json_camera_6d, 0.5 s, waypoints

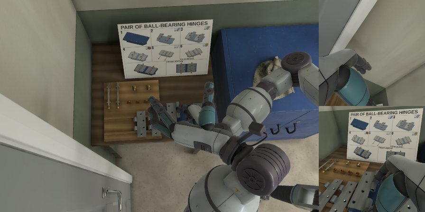R 94 64 1326, -56 26 79, -6 -96 28, 44, tips 21 14 153, 21 100 155, 8 56 78. L 54 -24 715, -18 -77 61, 96 -28 -7, 119, tips 21 14 152, 30 -130 154, 6 -130 154. Base. Camera 1385, 0 -29 -96
{"right": {"position": [0.094, 0.064, 1.326], "rotation": [-0.829, -0.112, -0.548, -0.057, -0.958, 0.281], "gripper": 0.044, "thumb": [0.021, 0.014, 0.153], "index": [0.021, 0.100, 0.155], "middle": [0.008, 0.056, 0.078]}, "left": {"position": [0.054, -0.024, 0.715], "rotation": [-0.224, -0.576, -0.786, 0.958, -0.276, -0.071], "gripper": 0.119, "thumb": [0.021, 0.014, 0.152], "index": [0.030, -0.130, 0.154], "middle": [0.006, -0.130, 0.154]}, "base": [0.000, 0.000, 0.000]}

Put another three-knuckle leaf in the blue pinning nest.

{"right": {"position": [0.096, 0.068, 1.331], "rotation": [-0.848, -0.106, -0.519, -0.048, -0.960, 0.275], "gripper": 0.029, "thumb": [0.023, 0.039, 0.150], "index": [0.024, 0.076, 0.152], "middle": [0.009, 0.056, 0.078]}, "left": {"position": [0.055, -0.024, 0.715], "rotation": [-0.224, -0.575, -0.787, 0.958, -0.277, -0.070], "gripper": 0.119, "thumb": [0.021, 0.013, 0.152], "index": [0.030, -0.130, 0.154], "middle": [0.006, -0.130, 0.154]}, "base": [0.000, 0.000, 0.000]}
